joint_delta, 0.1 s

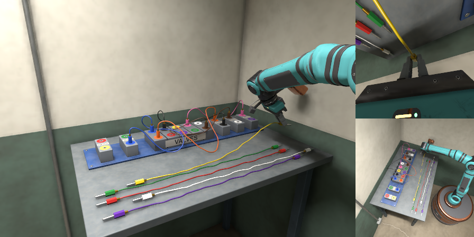R joints 23 9 99 -38 74 98, 635 -391 95, -20 -55 -81, 94 -35 0, 14. Base. Camera 8 513 452, 82 -47 -32, -50 -87 0

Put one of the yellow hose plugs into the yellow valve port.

R489533418549606566486 B500500500
